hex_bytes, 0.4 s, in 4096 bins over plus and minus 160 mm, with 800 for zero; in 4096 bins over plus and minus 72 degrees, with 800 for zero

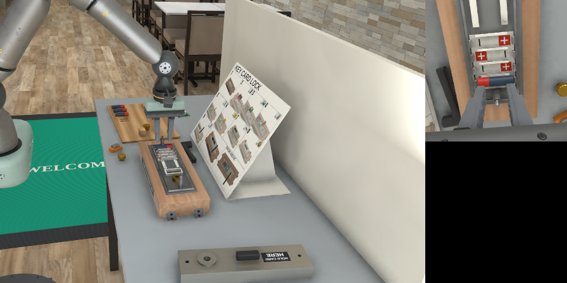R -110 566 1212, -1 100 0, -96 -1 -29, 26. Base. Camera 656, 3 43 90, 100 -6 0

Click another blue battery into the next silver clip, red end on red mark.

40E8E056F7FF8007F3672800800800
